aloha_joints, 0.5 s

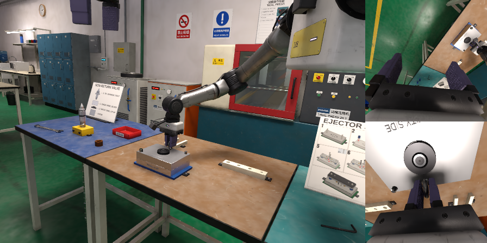R joints 35 44 -62 86 54 -75 156, 479 -303 96, 0 0 -100, 89 -46 0, 15. L joints 106 31 -99 91 -77 86 54, 568 133 522, 4 -4 -100, -8 -100 4, 94. Torso joints 543. Base. Camera 289 629 439, 15 -96 -24, -98 -16 6
[1.852, 0.543, -1.726, 1.581, -1.341, 1.503, 0.937, 1.00, 0.619, 0.764, -1.087, 1.505, 0.935, -1.302, 2.714, 0.16, 0.543, 0.000, 0.000, 0.000]

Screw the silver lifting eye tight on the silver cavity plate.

[1.851, 0.543, -1.726, 1.581, -1.341, 1.502, 0.937, 1.00, 0.742, 0.800, -1.287, 1.506, 1.019, -1.211, 1.696, 0.48, 0.544, 0.000, 0.000, 0.000]
